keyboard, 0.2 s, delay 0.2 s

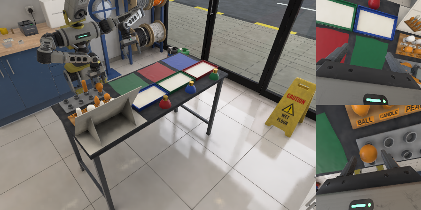R -436 858 1277, 0 100 -1, -75 -1 -66, 72. L -183 702 1436, 31 88 -36, -75 0 -66, 110. Base. Camera 967, 0 64 77, 100 0 0

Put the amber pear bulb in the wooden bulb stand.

R> f8 s1
